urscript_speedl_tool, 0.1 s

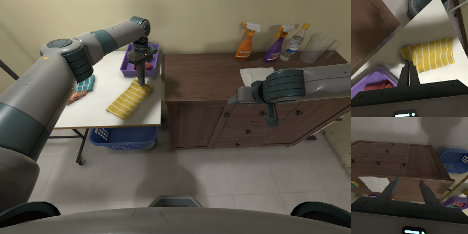R 263 491 397, 1 86 50, -100 -1 4, 70. L -181 577 610, -13 97 -22, -50 -25 -83, 4. Base. Head 0 56. Camera 1443, 0 83 56, 100 0 0

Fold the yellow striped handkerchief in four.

speedl(in_tool([0.000, -0.004, 0.001, 0.00, 0.00, 0.00]), a=5) # right
rq_move(115) # right
speedl(in_tool([-0.016, -0.058, -0.009, 0.00, 0.02, -0.07]), a=5) # left
rq_move(244) # left
set_base([0.000, 0.000, 0.00])
set_head([0.00, 0.00])
